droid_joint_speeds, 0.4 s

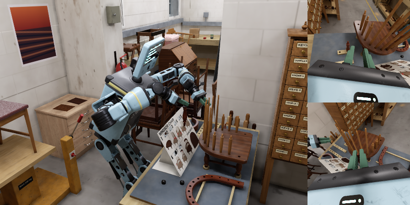R joints 148 62 -91 120 -86 51 27, 517 -173 1215, 65 55 -53, 65 -76 0, 8. L joints 141 64 -112 129 -132 45 65, 557 214 1056, 79 -32 -53, -37 -93 1, 26. Torso joints 406. Base. Camera 890 -1379 1755, -40 83 -39, 91 42 -2

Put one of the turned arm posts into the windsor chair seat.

[0.00, -0.21, -0.24, -0.34, -0.43, -0.02, 0.38, 1.00, -0.31, -0.27, -0.09, -0.66, -0.19, -0.45, -0.04, 0.76, -0.009, 0.000, 0.000, 0.000]
